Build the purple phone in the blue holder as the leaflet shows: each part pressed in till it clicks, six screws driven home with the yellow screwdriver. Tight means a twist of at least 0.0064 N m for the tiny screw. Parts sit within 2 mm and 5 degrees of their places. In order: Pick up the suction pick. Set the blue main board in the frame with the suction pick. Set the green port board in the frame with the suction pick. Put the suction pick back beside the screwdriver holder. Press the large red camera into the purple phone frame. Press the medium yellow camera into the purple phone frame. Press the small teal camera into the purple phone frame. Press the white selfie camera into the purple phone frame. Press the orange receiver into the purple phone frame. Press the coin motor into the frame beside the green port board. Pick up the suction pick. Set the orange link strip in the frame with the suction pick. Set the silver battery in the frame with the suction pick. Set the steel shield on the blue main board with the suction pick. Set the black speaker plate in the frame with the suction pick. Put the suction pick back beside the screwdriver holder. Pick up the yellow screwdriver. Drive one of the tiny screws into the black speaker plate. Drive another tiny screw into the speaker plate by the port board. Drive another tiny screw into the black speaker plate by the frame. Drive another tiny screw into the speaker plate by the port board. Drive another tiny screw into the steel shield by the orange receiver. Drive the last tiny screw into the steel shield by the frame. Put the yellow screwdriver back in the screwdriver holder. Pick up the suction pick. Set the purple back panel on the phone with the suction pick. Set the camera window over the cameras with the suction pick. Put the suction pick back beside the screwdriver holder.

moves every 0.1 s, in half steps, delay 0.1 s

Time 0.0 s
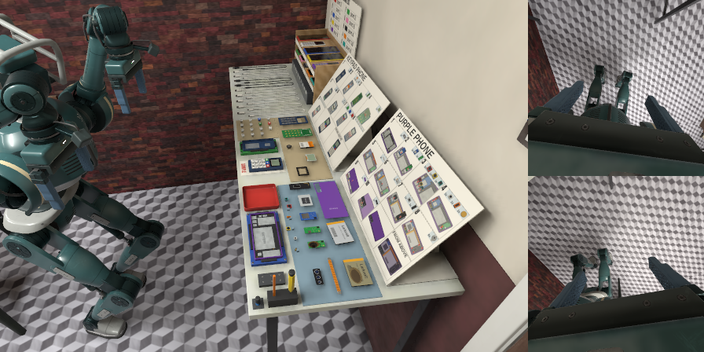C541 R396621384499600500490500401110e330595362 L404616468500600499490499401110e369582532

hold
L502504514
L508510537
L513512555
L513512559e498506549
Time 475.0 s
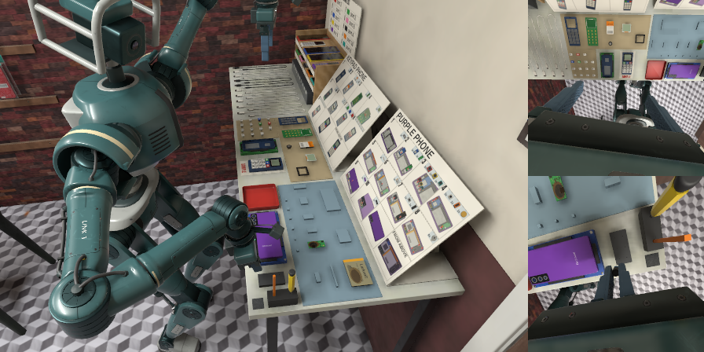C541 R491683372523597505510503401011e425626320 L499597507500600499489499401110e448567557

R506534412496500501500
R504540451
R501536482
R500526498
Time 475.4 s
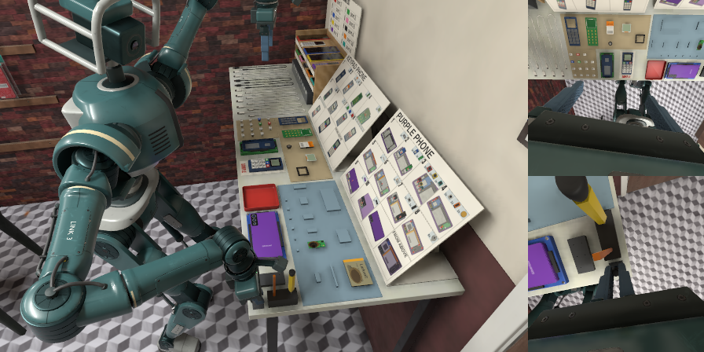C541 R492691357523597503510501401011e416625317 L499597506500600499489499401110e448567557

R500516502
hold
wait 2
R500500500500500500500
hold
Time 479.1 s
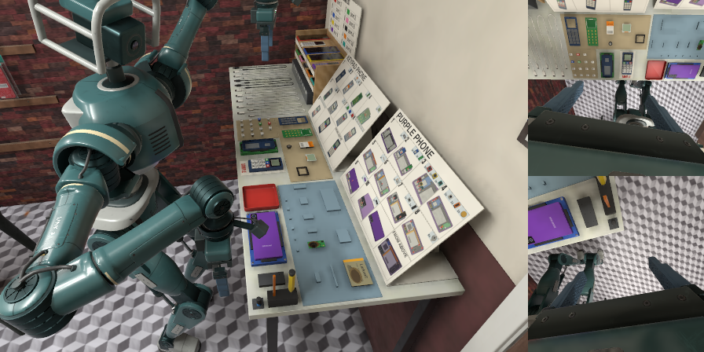C541 R473659357500600500510500401110e412618317 L499597507500600499489499401110e448567557

hold
hold
hold
hold
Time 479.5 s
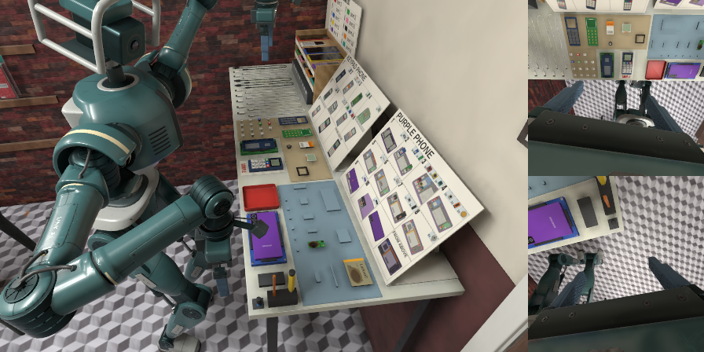C541 R473659357500600500510500401110e412618317 L499597507500600499489499401110e448567557

done
